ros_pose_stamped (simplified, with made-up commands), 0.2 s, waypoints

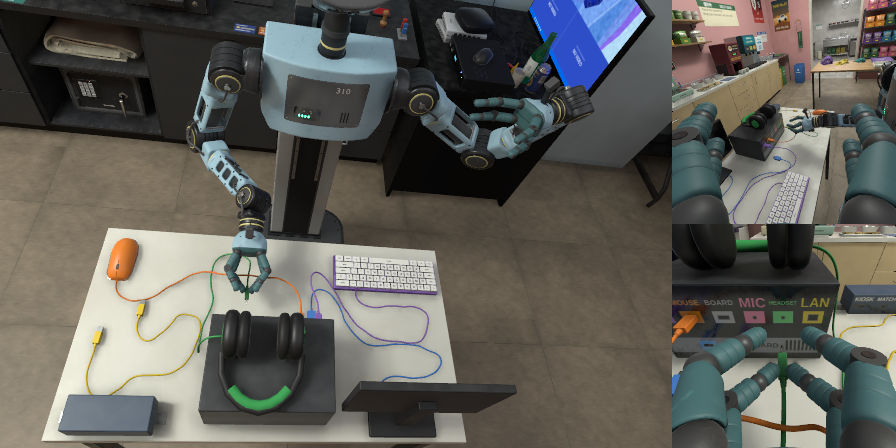R 516 -154 105, 96 1 -27, 1 -100 0, 29, tips 19 -22 131, 19 23 131, -19 9 129, -19 -11 130. L 295 345 483, 40 -91 -7, -91 -39 -14, 112, tips 19 66 131, 19 -66 131, -19 -66 131, -19 66 131. Base. Camera 982 -114 1084, -56 15 -82, 2 99 17
right_pose: {position: {x: 0.5158, y: -0.1544, z: 0.1054}, orientation: {x: -0.798, y: -0.006, z: -0.603, w: 0.002}}
right_gripper: {position: 0.0287}
right_thumb: {thumb_x: 0.0186, thumb_y: -0.0224, thumb_z: 0.1313}
right_index: {index_x: 0.0186, index_y: 0.0225, index_z: 0.1312}
right_middle: {middle_x: -0.0186, middle_y: 0.0089, middle_z: 0.1285}
right_ring: {ring_x: -0.0186, ring_y: -0.0114, ring_z: 0.1295}
left_pose: {position: {x: 0.2954, y: 0.3446, z: 0.4828}, orientation: {x: 0.581, y: -0.443, z: 0.596, w: 0.332}}
left_gripper: {position: 0.1117}
left_thumb: {thumb_x: 0.0186, thumb_y: 0.0661, thumb_z: 0.1310}
left_index: {index_x: 0.0186, index_y: -0.0662, index_z: 0.1310}
left_middle: {middle_x: -0.0186, middle_y: -0.0662, middle_z: 0.1310}
left_ring: {ring_x: -0.0186, ring_y: 0.0661, ring_z: 0.1310}
base: {forward: 0.0000, left: 0.0000, turn_left: 0.000}

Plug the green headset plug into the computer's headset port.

right_pose: {position: {x: 0.5222, y: -0.1516, z: 0.1146}, orientation: {x: -0.798, y: -0.003, z: -0.603, w: 0.005}}
right_gripper: {position: 0.0280}
right_thumb: {thumb_x: 0.0186, thumb_y: -0.0225, thumb_z: 0.1313}
right_index: {index_x: 0.0186, index_y: 0.0223, index_z: 0.1312}
right_middle: {middle_x: -0.0186, middle_y: -0.0132, middle_z: 0.1156}
right_ring: {ring_x: -0.0186, ring_y: 0.0119, ring_z: 0.1171}
left_pose: {position: {x: 0.2952, y: 0.3443, z: 0.4830}, orientation: {x: 0.581, y: -0.444, z: 0.596, w: 0.332}}
base: {forward: 0.0001, left: -0.0003, turn_left: 0.000}
